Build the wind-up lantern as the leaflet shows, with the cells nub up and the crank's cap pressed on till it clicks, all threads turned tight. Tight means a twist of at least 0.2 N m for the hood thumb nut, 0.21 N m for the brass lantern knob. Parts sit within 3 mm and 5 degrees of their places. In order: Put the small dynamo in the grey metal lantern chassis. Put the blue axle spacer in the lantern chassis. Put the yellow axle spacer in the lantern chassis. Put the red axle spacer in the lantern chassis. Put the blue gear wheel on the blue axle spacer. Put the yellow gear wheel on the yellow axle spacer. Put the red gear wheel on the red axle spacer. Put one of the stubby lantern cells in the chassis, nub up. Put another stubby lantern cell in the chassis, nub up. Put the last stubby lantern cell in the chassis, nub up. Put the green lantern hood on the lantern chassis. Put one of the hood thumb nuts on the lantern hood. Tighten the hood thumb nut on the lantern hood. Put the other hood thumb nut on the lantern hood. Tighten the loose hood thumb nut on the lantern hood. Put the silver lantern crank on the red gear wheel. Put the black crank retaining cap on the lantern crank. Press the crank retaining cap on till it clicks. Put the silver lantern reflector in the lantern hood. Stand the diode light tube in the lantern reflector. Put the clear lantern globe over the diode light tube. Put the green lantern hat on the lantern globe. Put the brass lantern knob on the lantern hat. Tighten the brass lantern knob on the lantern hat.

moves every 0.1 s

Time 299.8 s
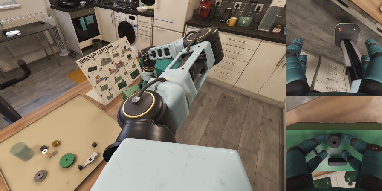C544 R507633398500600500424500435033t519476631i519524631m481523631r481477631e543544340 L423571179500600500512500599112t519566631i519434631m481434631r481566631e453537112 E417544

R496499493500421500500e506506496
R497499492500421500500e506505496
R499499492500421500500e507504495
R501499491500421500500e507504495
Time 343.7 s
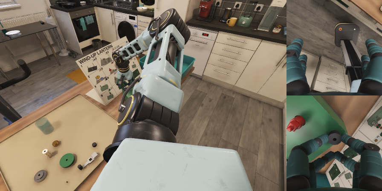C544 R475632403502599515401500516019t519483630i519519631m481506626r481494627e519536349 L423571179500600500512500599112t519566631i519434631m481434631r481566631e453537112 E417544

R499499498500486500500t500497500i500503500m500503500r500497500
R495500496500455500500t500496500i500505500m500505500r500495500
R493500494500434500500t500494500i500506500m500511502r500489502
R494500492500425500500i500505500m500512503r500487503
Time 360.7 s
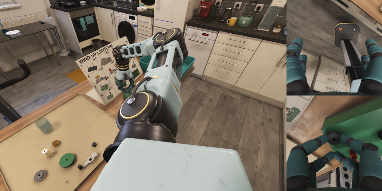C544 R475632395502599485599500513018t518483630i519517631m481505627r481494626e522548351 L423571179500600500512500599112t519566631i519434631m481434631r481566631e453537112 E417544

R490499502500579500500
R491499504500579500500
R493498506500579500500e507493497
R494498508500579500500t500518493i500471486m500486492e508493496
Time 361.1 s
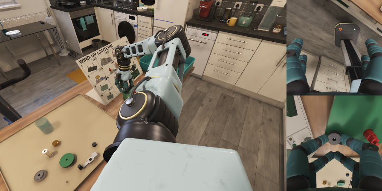C544 R471632396490599489573500432018t518483630i519517631m481505627r481494626e523546350 L423571179500600500512500599112t519566631i519434631m481434631r481566631e453537112 E417544

R496498509500579501500
R498499510500579501500
R501499510500579500500
R503499510500579500500
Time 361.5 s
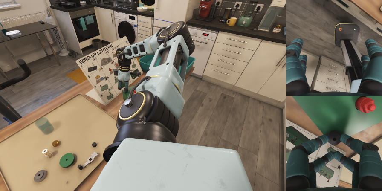C544 R470632399485599500495500400018t518484630i519518631m481505627r481494626e525543349 L423571179500600500512500599112t519566631i519434631m481434631r481566631e453537112 E417544

R505499509500579500500e497490499
R507499508500579500500
R509499506500579500500
R511499505500579500500
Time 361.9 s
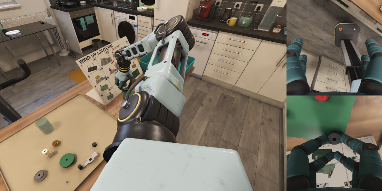C544 R472632403491599511421500439018t518484630i519518631m481505627r481494626e523540349 L423571179500600500512500599112t519566631i519434631m481434631r481566631e453537112 E417544

R511499502500579500500
R511499500500575500500t500513495i499477490m500489494r500511494e491497502
R508499499501554500500t500504498i500492497m500496498r500504498
R505499499501526500500t500499500i500501500m500501500r500499500
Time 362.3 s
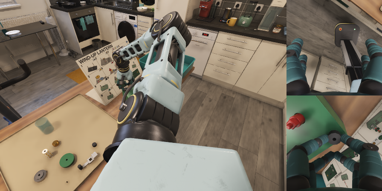C544 R475632403501599514400500509018t518483630i519518631m481505627r481494626e520538350 L423571179500600500512500599112t519566631i519434631m481434631r481566631e453537112 E417544

R500499498500487500500t500497500i500504500m500503500r500497500
R496499496500455500500t500496500i500505500m500505500r500495500
R494500494500433500500t500493500i500506499m500512502r500489502
R494500492500424500500t500496501i500504500m500513504r500488504
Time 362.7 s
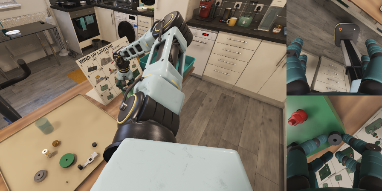C544 R474632403498599514401500486029t518478630i519523631m481511627r481488627e522537349 L423571179500600500512500599112t519566631i519434631m481434631r481566631e453537112 E417544

R496499492501422500500i500501500m500511503r500489503e514506497
R496499493500422501500m500507502r500493502e513511498
R497499493500421501500m500505501r500495501e510514500
R498499494500421500500e505514501
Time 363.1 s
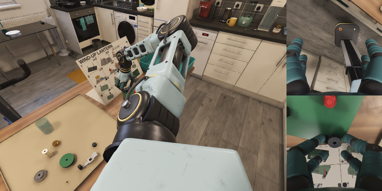C544 R472632400488599508446500416032t518476631i519524631m481522630r481478630e525540349 L423571179500600500512500599112t519566631i519434631m481434631r481566631e453537112 E417544

R499499493501421500500e503515502
R500499493501421500500
R502499493500421501500
R503499493500420500500
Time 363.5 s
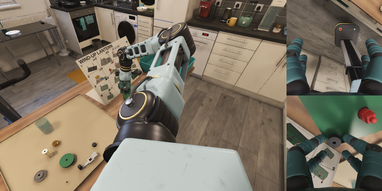C544 R472632398486599497519500402032t518476631i519524631m481524631r481476631e526545349 L423571179500600500512500599112t519566631i519434631m481434631r481566631e453537112 E417544

R504499494500421501500
R505499495500421500500
R506499496500421500500
R507498497501421500500
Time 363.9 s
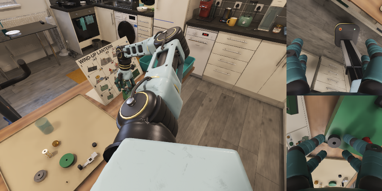C544 R473632397495599486592500462032t518476631i519524631m481524631r481476631e522548351 L423571179500600500512500599112t519566631i519434631m481434631r481566631e453537112 E417544

R507499498500421500500e493509503
R508499500500421500500
R507499501500421500500
R506499502500421500500
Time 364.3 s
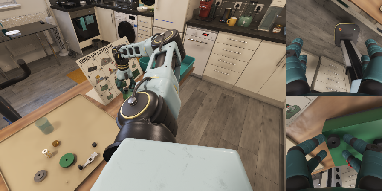C544 R476632397507599487589500546032t518476631i519524631m481524631r481476631e520550352 L423571179500600500512500599112t519566631i519434631m481434631r481566631e453537112 E417544

R504499503500421500500
R504499504500421500500
R504499505500421500500
R505498506500421500500e510498497
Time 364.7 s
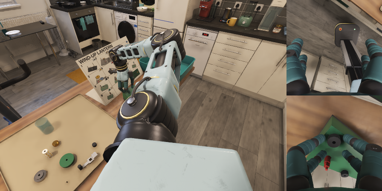C544 R477632398515599497521500598032t518476631i519524631m481524631r481476631e521549351 L423571179500600500512500599112t519566631i519434631m481434631r481566631e453537112 E417544

R504498508500421500500
R503498509500425500500
R502499506500446500500
R501499503500469500500
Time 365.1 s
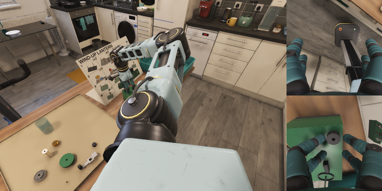C544 R478632401513599507449500586032t518476631i519524631m481524631r481476631e524548350 L423571179500600500512500599112t519566631i519434631m481434631r481566631e453537112 E417544

hold
hold
hold
hold
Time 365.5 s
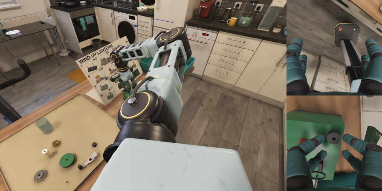C544 R478632402512599509435500576032t518476631i519524631m481524631r481476631e524547350 L423571179500600500512500599112t519566631i519434631m481434631r481566631e453537112 E417544

R500499500500489500500
R499499501500481500500e507508498
R499499501501481500500
hold
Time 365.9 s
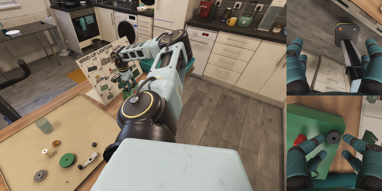C544 R477632403510599511423500564032t518476631i519524631m481524631r481476631e526549350 L423571179500600500512500599112t519566631i519434631m481434631r481566631e453537112 E417544

hold
hold
hold
R502499497500513500500
R503499495500525500500
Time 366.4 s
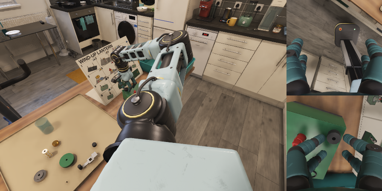C544 R477632403510599512422500563032t518476631i519524631m481524631r481476631e526549350 L423571179500600500512500599112t519566631i519434631m481434631r481566631e453537112 E417544

R504499494500536500500e496503502
R503499494500538500500t500507500i500494500m500495500r500505500e496504502
R502499495500528500500t500513500i500488500m500489500r500511500
R502499497500516500500i500488500m500489500r500511500
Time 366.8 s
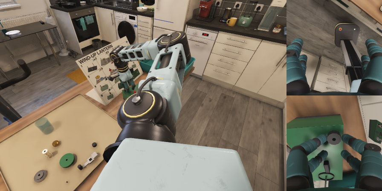C544 R478632401514599507453500588022t518481632i519519631m481520631r481480631e525550350 L423571179500600500512500599112t519566631i519434631m481434631r481566631e453537112 E417544

Rt500502499i500499500m500498500r500502500
Rt500512494i500483492m500487494r500513494
Rt500522488i500467481m500473484r500527484
Rt500529484i500459472m500465476r500534476
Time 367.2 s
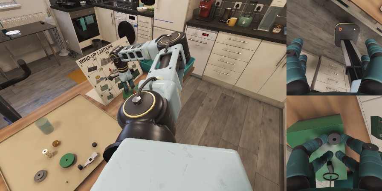C544 R478632401514599506458500591018t518483631i519517631m481506627r481494627e525551350 L423571179500600500512500599112t519566631i519434631m481434631r481566631e453537112 E417544

Rt501529483i500459472m500474480r500526480
R501499499500504501500t501531482i500457470m500472479r500528479
R501499496500522501500r500527480
R501499493500543500500
